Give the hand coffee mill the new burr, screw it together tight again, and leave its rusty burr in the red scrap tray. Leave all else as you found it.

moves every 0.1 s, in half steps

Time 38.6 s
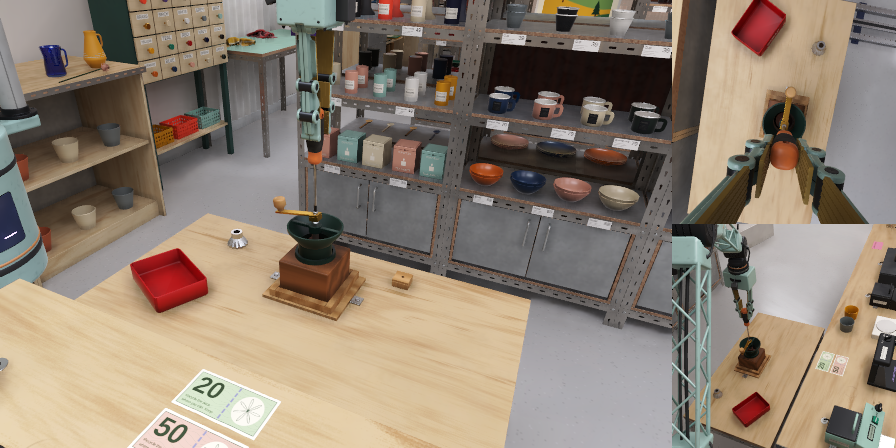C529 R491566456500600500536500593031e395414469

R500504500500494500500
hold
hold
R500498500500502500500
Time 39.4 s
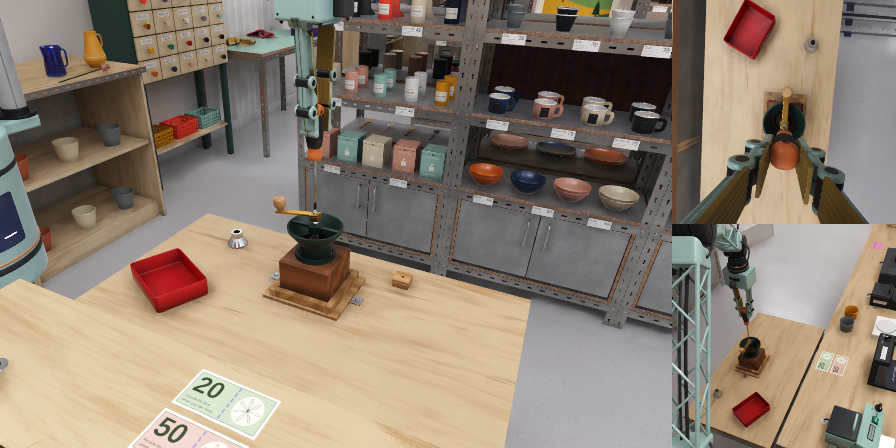C529 R491564456500600500554500584031e394414469

R501500498500578500500
R499500498499578502500
R498500499500578500500
R498500499500580500500
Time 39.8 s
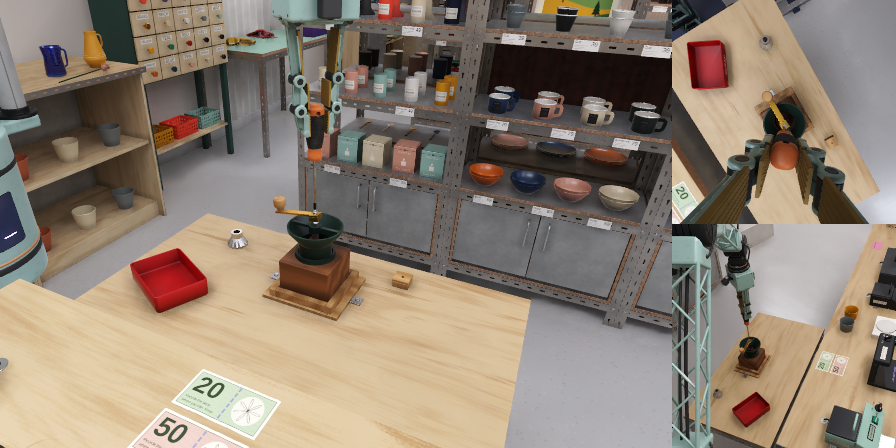C529 R491564456500600500593500538031e394414469

R498498499500580500500
R498500499500578500500
R498500501500578500500
R498500501500578500500
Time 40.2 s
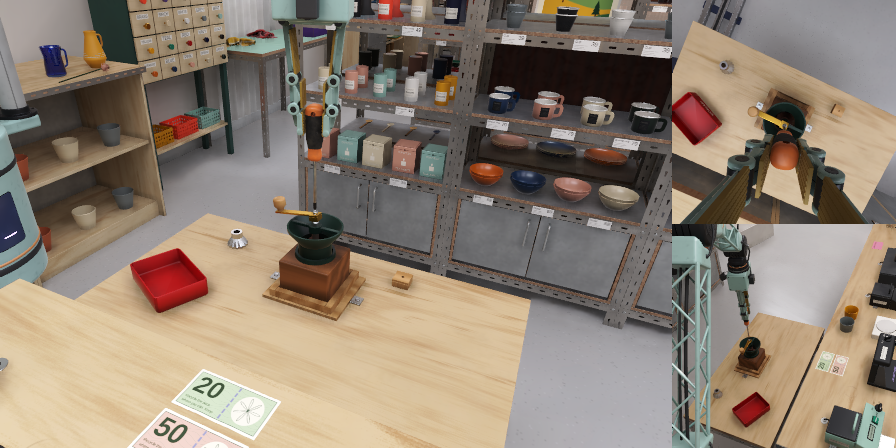C529 R491564456500600500598500478031e393413469

R499500502500580500500
R500500500500578500500
R498498501500578500500
R498498501502580501500
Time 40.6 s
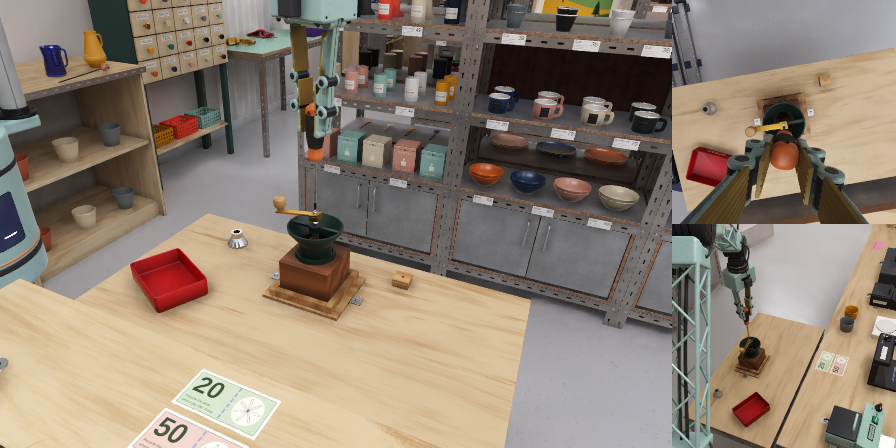C529 R490564456500600500573500431031e393413469

R499500502502580501500
R502500501500578500500
R499500502500578500500
R499500502500578500500
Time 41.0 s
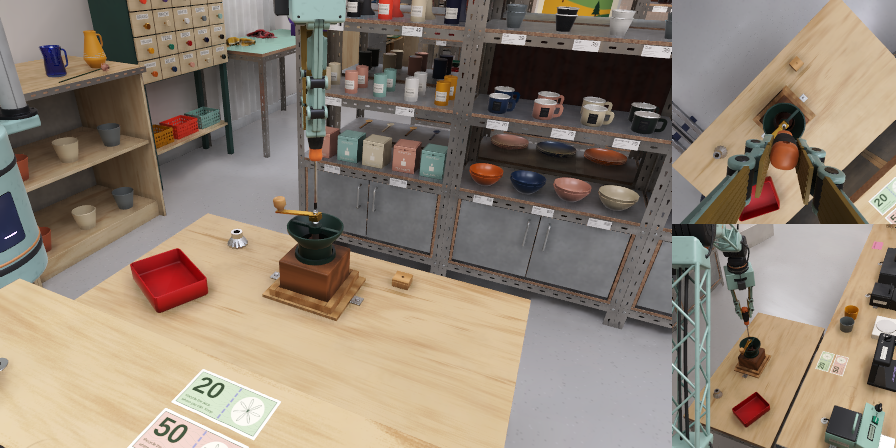C529 R490564457500600500512500401031e393413469

R499500502500580500500
R501500502500580500500
R501498502500578500500
R502498501500578500500
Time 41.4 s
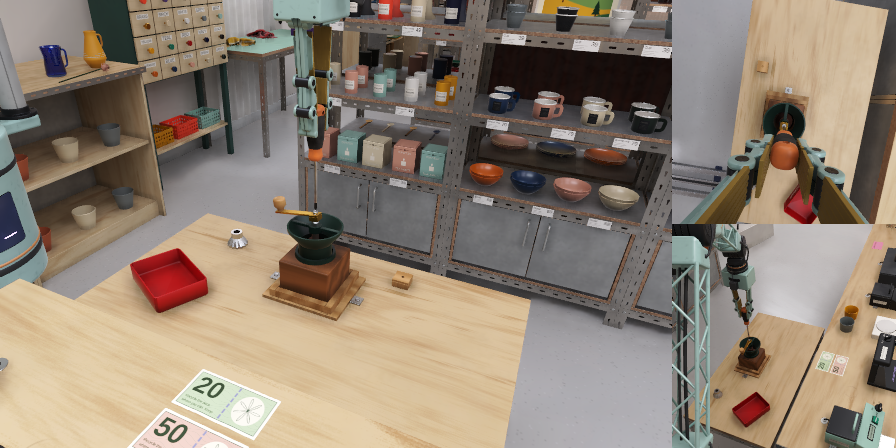C529 R490564457500600500453500412031e393413470

R500500500500578500500
R499500502500578500500
R501500502500580500500
R502500501500580500500
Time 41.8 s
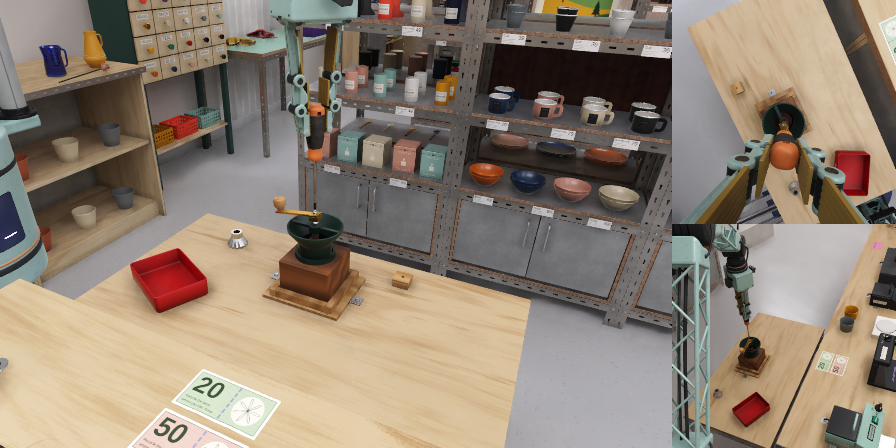C529 R490564457500600500411500455031e393413470

R502500501502578501500
R502500501502578501500
R502498499500580500500
R502500499498578499500
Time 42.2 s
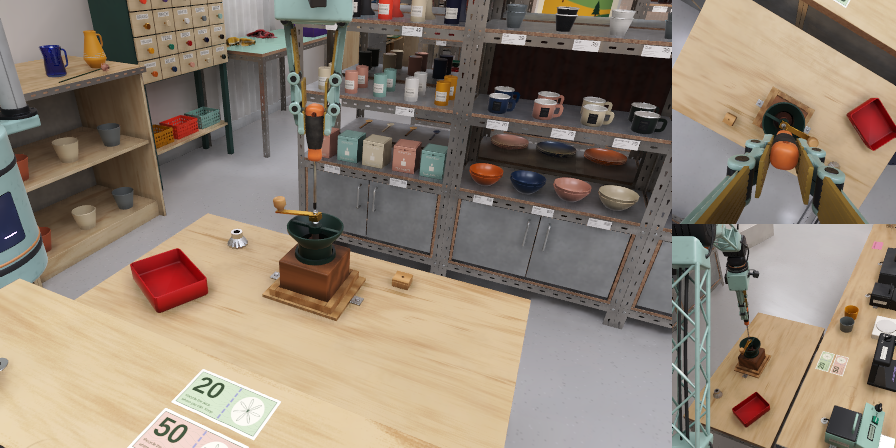C529 R491564457500600500401500514031e394414469

R500506500500552500500
R499514502501516498500
R500512500500474500500
R498504499500440500500
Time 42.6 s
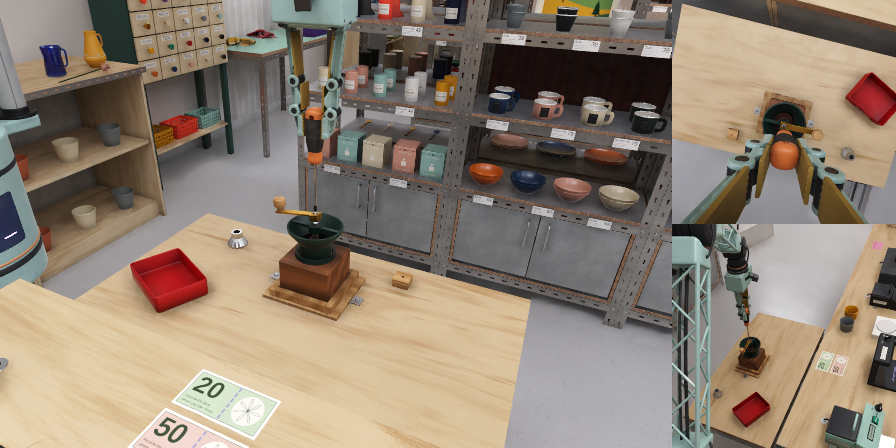C529 R491566457500600500404500529031e395414469

R498504499500424500500
R498504499500418500500
R498504499498418499500
R500504500500420500500
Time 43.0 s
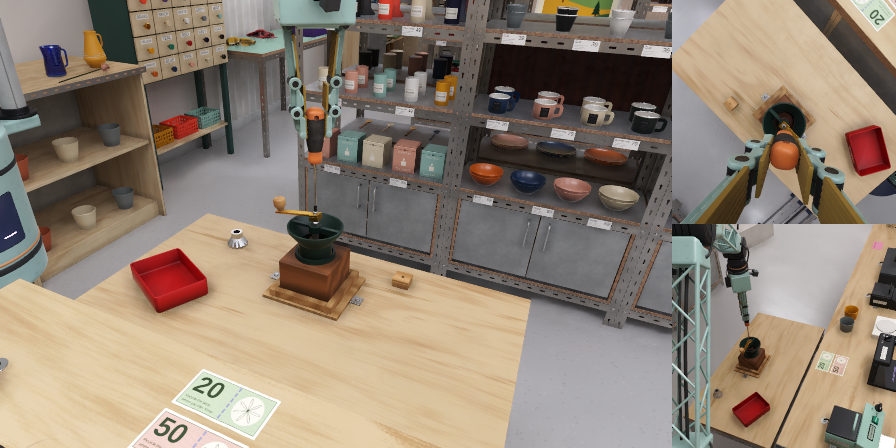C529 R491566457500600500403500477031e394414469

R500504500500420500500
R500504500500418500500
R498504499500418500500
R498504499500418500500
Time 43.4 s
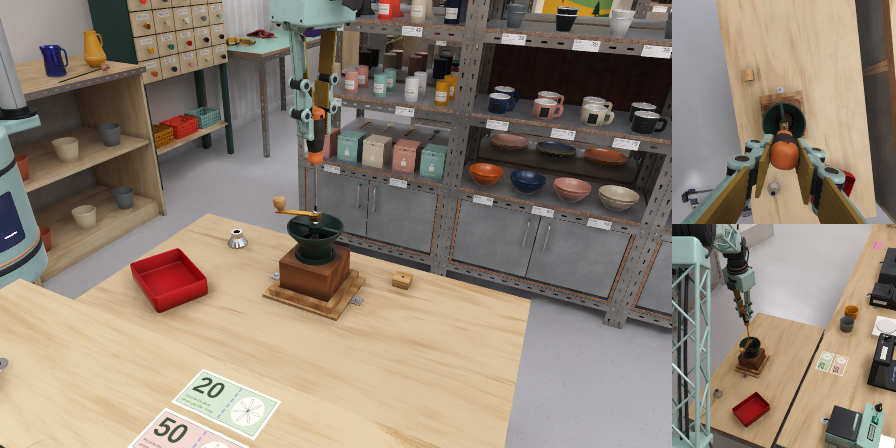C529 R490566457500600500434500425031e394414469

R499504498500418500500
R501504498500418500500
R501504498500418500500
R501504498500418500500
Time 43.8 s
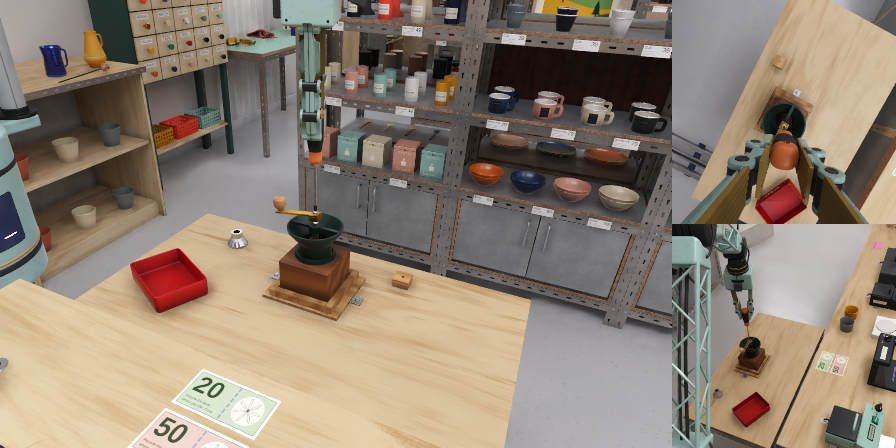C529 R490566457500600500490500401031e394414469

R501504498500420500500
R501504498500420500500
R501504498500418500500
R500504500500418500500
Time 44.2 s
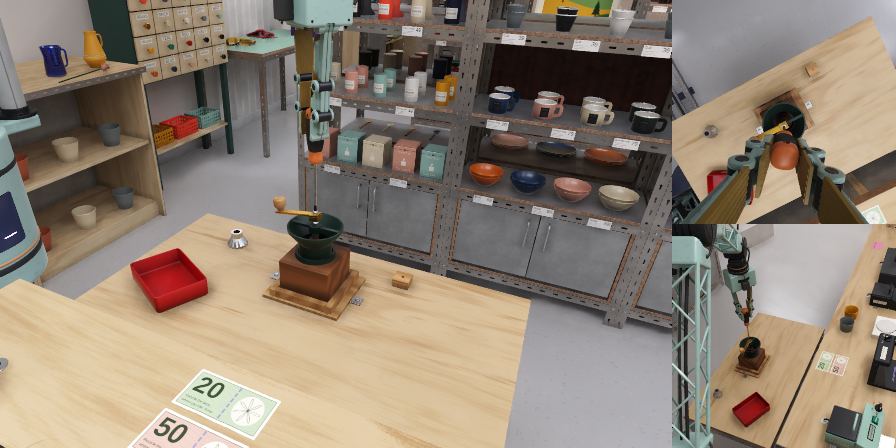C529 R490566456500600500549500413031e394414469

R502504501500420500500
R502504499500418500500
R502504499500418500500
R502504499500418500500
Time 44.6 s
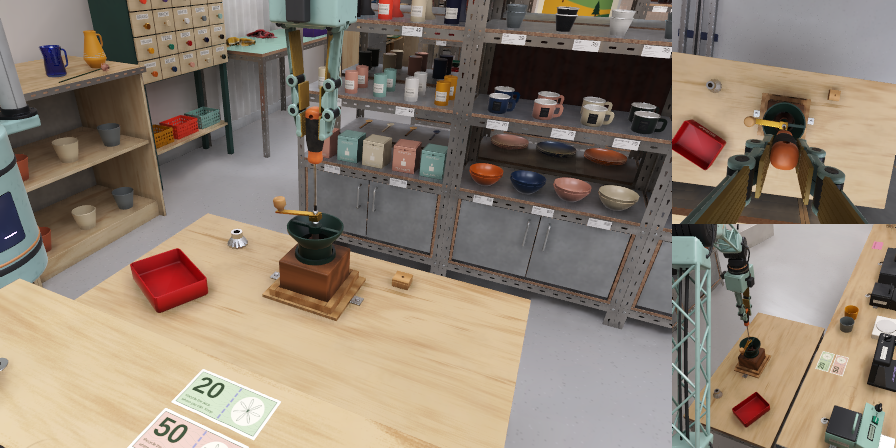C529 R491566456500600500593500464031e394414469

R502504501500418500500
R502504501500418500500
R500504500500420500500
R502504501500420500500
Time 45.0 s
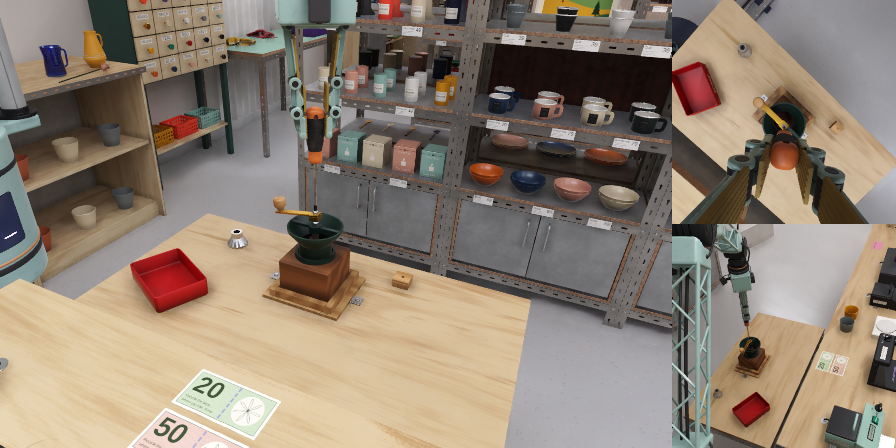C529 R491566456501600500597499525031e394414469

R502504501500418500500
R502504501499418502500
R502504501500420500500
R500504500500420500500
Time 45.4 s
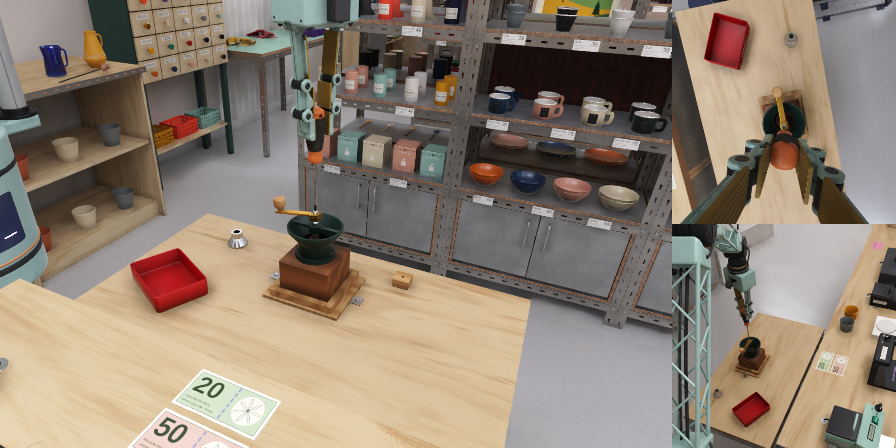C529 R491566456500600500570500571031e395414469

R500502500500424500500
R500496500500456500500
R500490500500496500500
R500488500499538502500
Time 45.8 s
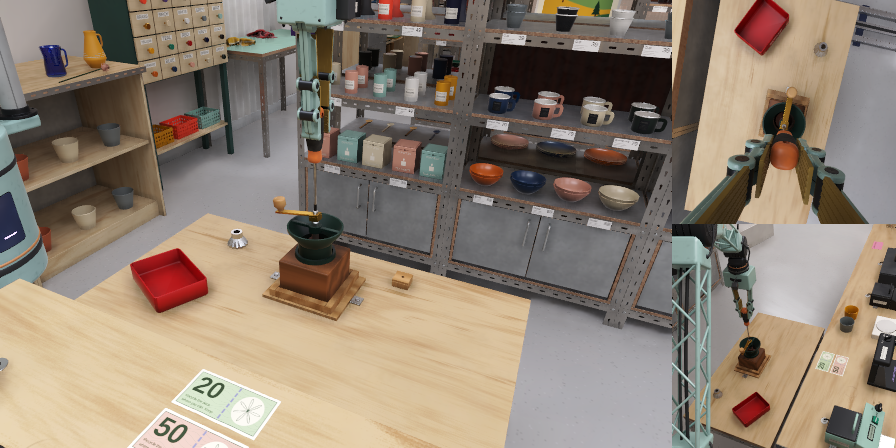C529 R491565456501600500537500593031e394414469

R498494499499568502500
R499500498500580500500
R499500498500578500500
R498500499500578500500
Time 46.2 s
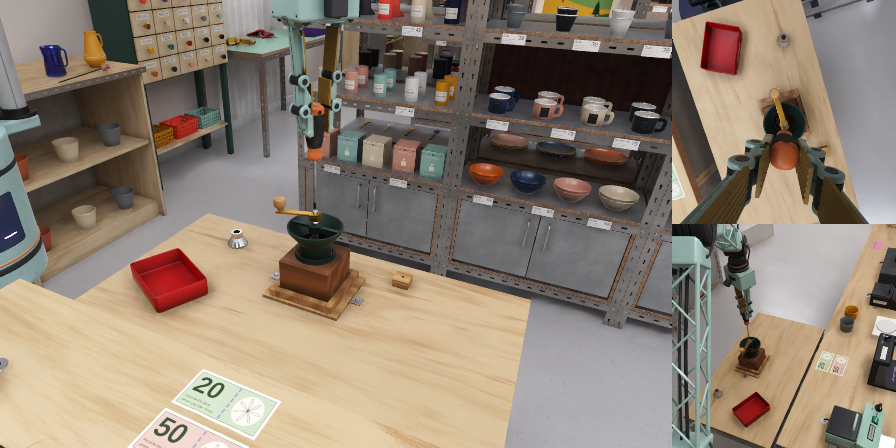C529 R491564456500600500581500558031e394414469

R500500500500578500500
R498500499500578500500
R498498499500578500500
R498500501500578500500
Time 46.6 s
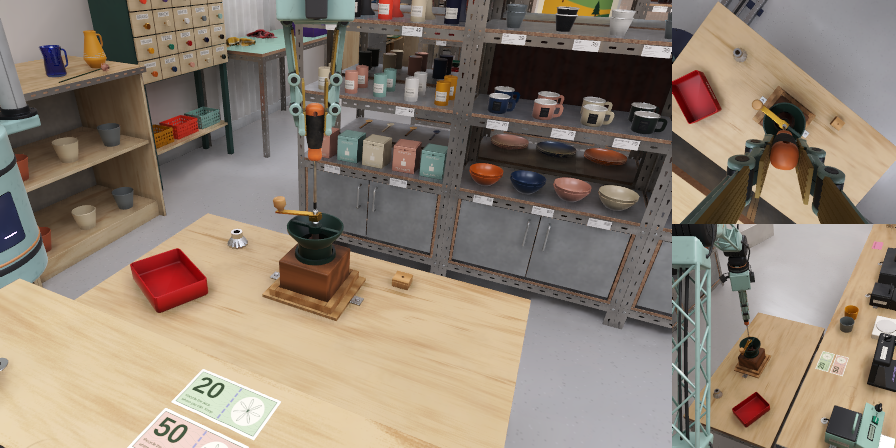C529 R491564456500600500600500502031e394413469

R498500501500576500500
R498500499500576500500
R500500500500578500500
R499498502500578500500
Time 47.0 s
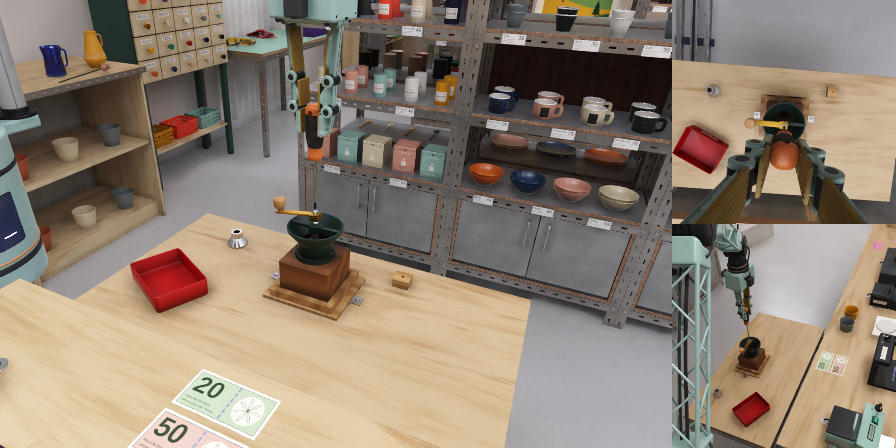C529 R490564456500600500584500445031e393413469

R499500502500578500500
R498500501500578500500
R499500502502578501500
R499498502502578501500
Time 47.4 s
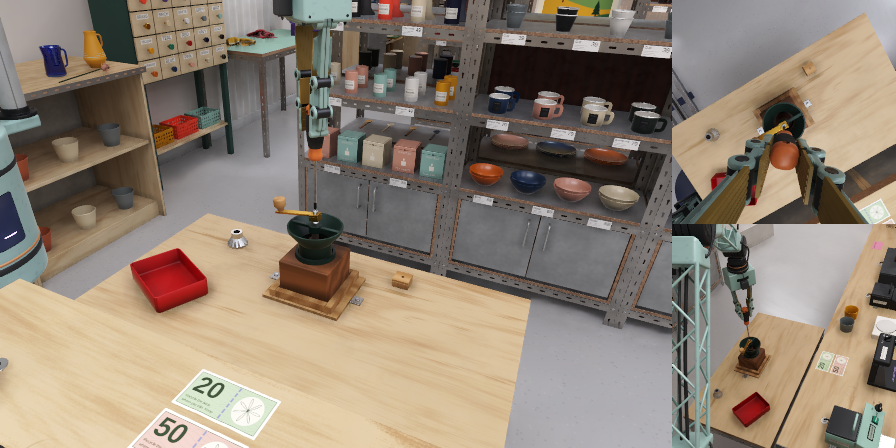C529 R490564456500600500537500407031e393413469

R499500502500578500500
R499500502500578500500
R499500502500578500500
R500502500500564500500
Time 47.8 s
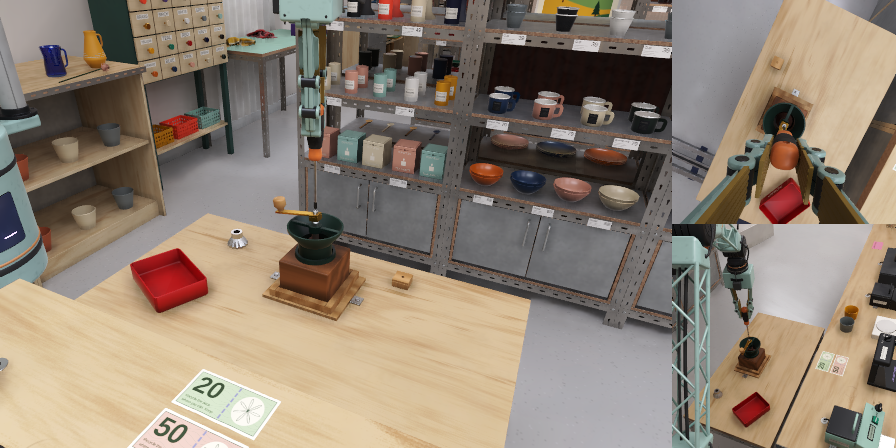C529 R490564457500600500478500402031e393413469

R500510500500534500500
R500512500500498500500
R500508500500458500500
R500504500500430500500
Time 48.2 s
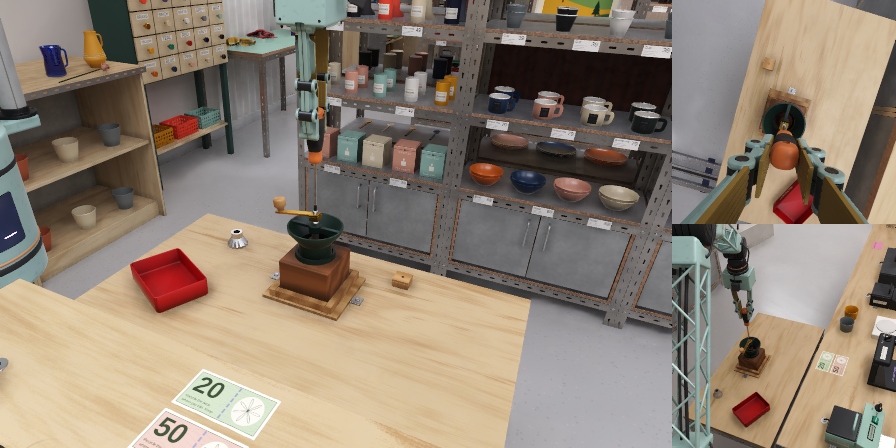C529 R490566457500600500471500404031e394414469

R501504498500420500500
R501504498500420500500
R501504498500420500500
R501504498500420500500
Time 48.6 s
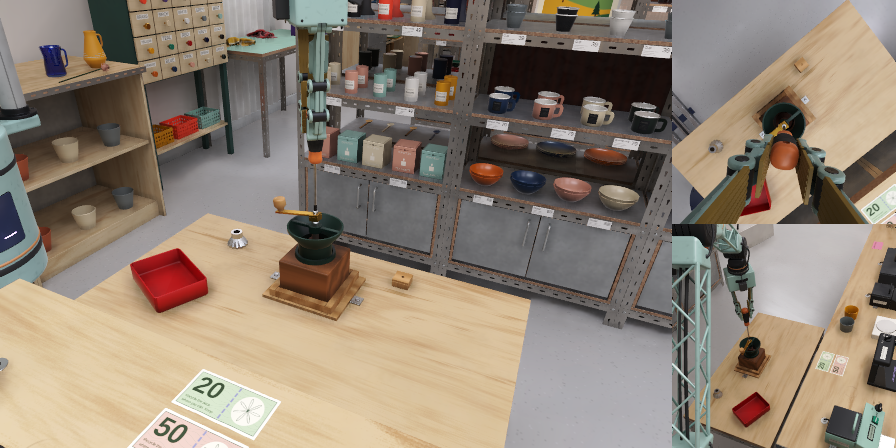C529 R490566456500600500536500407031e394414469

R502504499500418500500
R500504500500418500500
R502504501500420500500
R500504500500420500500
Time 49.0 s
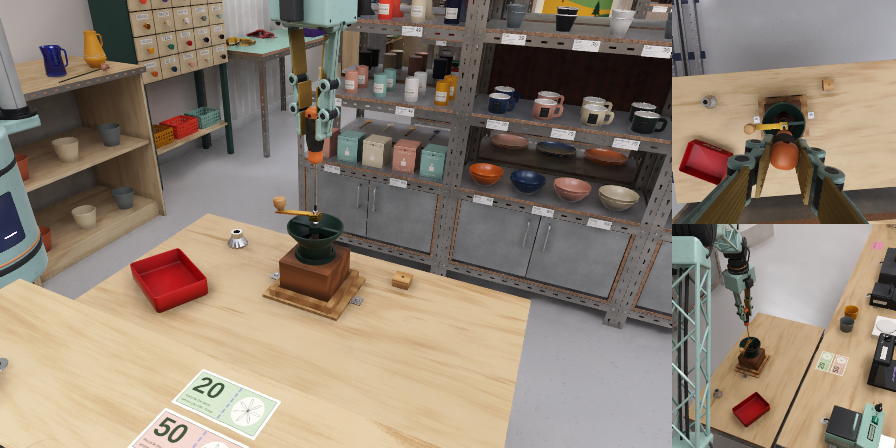C529 R490566456500600500583500445031e394414469

R502504499500418500500
R502504501500418500500
R502504501500432500500
R500504500500464500500
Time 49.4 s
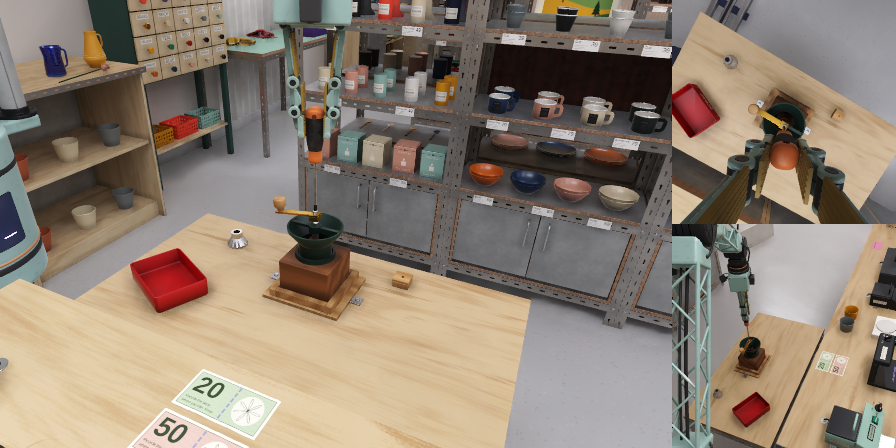C529 R491566456500600500600500499031e394414469

hold
hold
R500492500499504502500
R502478499499506502507
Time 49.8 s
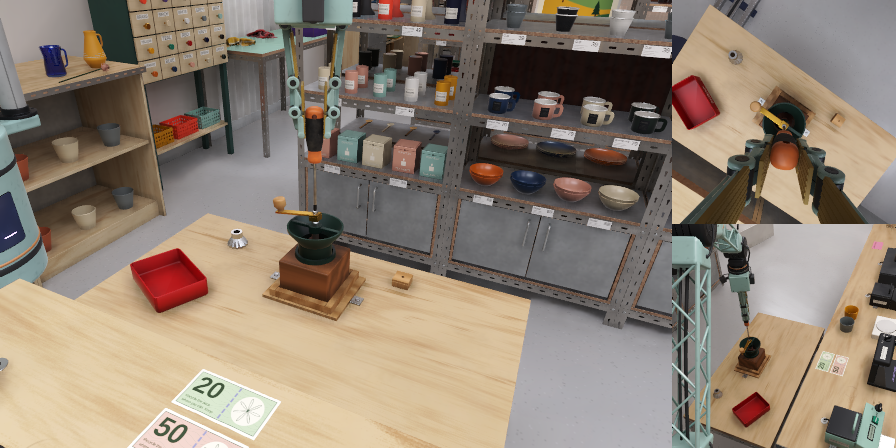C529 R491565456501600500600499503031e394414469

R507462496502502501500
R516462488504496501500
R544494466506486502500
R575534445508476500500
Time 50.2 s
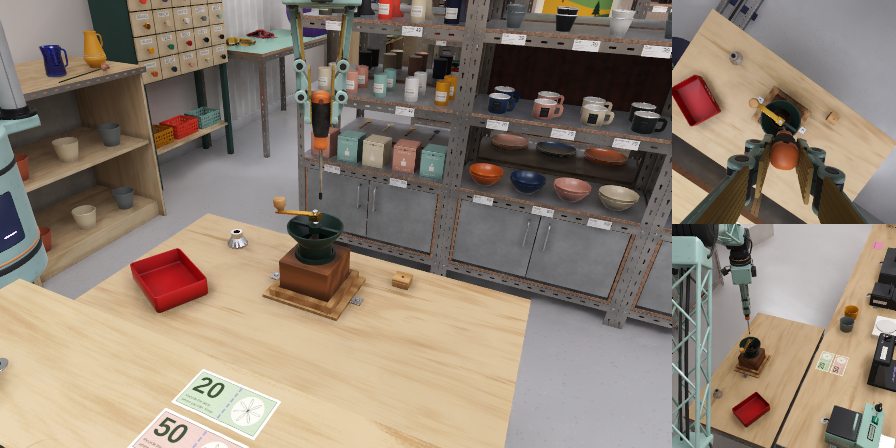C529 R495559453500600502600500506031e395415467

R587570438510468501500
R582584441511464499500
R577586446511462497500
R572582449511462499500
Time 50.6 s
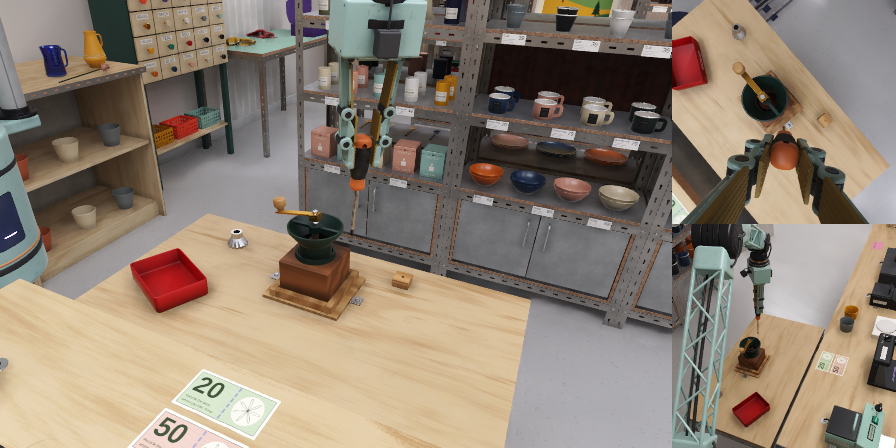C529 R513575440495599510595502532031e415436455

R566578454511464499500
R562574454508468500500
R559570456506470500500
R556568461506474500500
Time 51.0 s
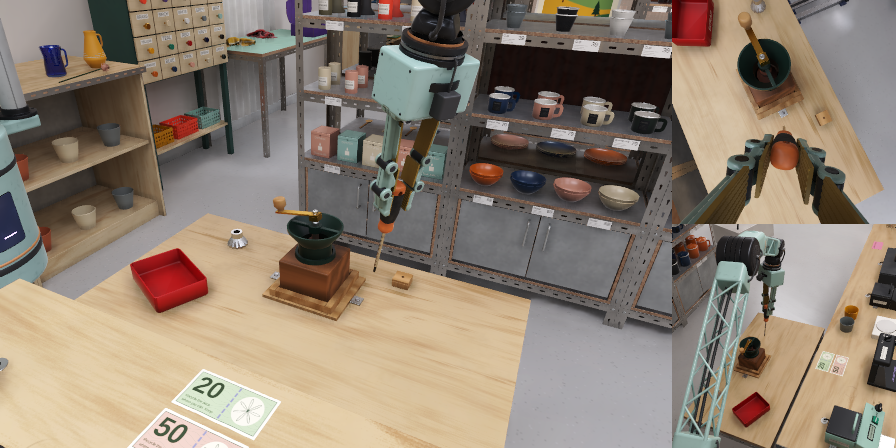C529 R527590430488598516583501555031e432461445

R552566462504478499500
R549564465504480499500
R540568474504484501500
R530570481502488501500
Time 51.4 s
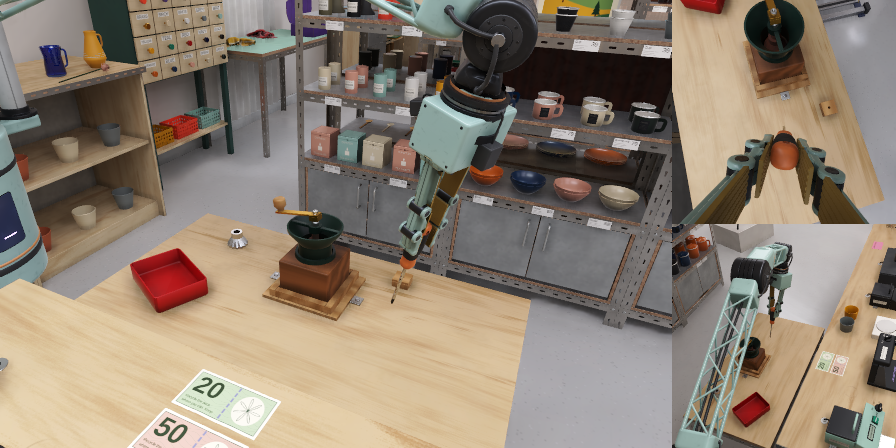C529 R537604423483597518574501567031e443488439

R515556490
R508536492
R520522480496500493500
R536524464494500492500
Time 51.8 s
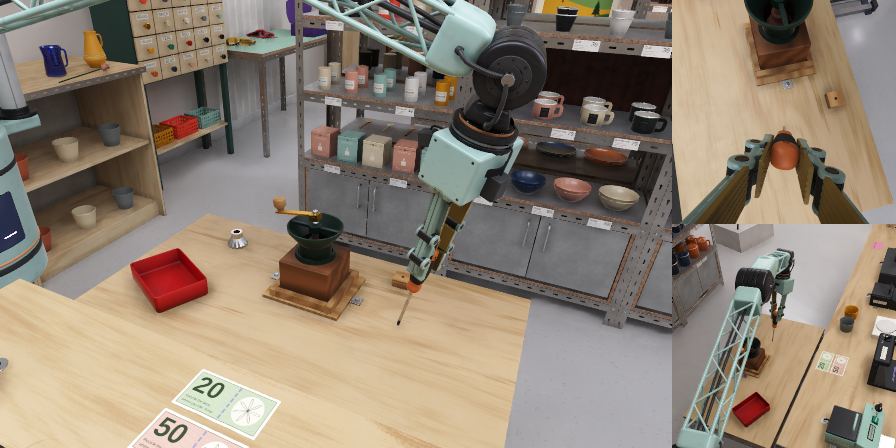C529 R540613419484597517572500569031e445497437

R543532456492500492500
R546546452490500489500
R540556459490500489500
R539558461490500489500
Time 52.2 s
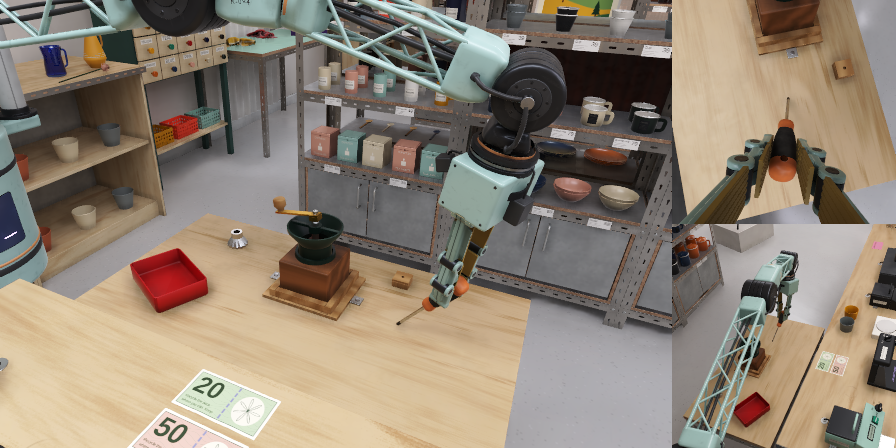C529 R549621410488599512572500569032e449514434

R534558466489500489500
R531562469489502489500
R528566474490502489500
R522570479490500491500
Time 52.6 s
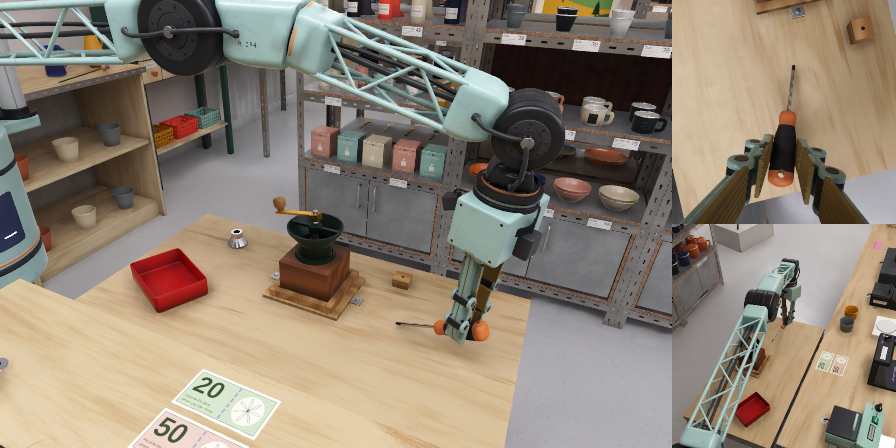C529 R556634403495600506573500569032e450526433

R514564485490500491500
R510554492492500492500
R507536496494500492500
R505522497495500495518
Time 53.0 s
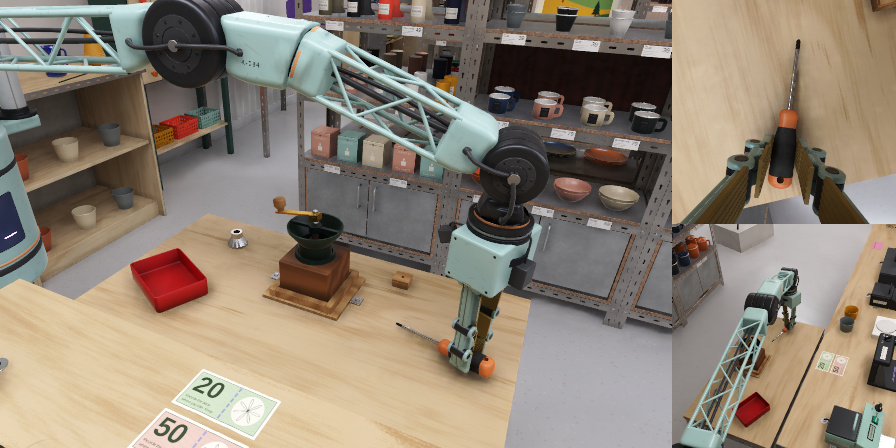C529 R558646401499600501573500569032e450528434

R500506500
R500502500
hold
hold
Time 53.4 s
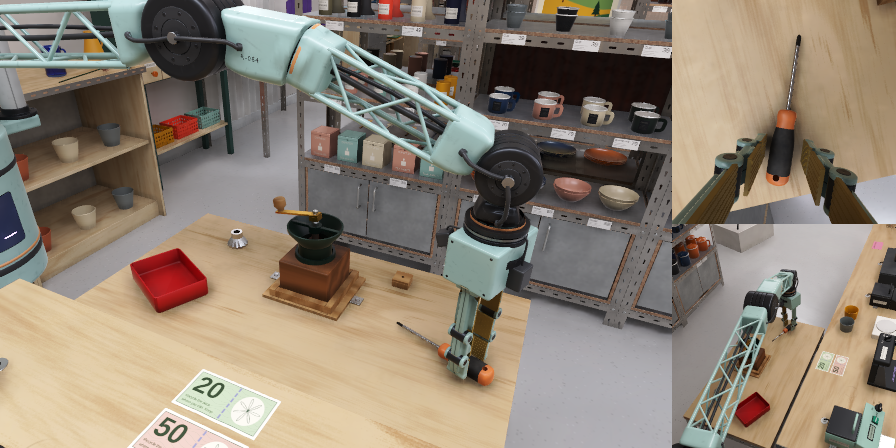C529 R558647401500600500573500569050e450526434

hold
hold
hold
R499480502500504500500
R495458503500510500500
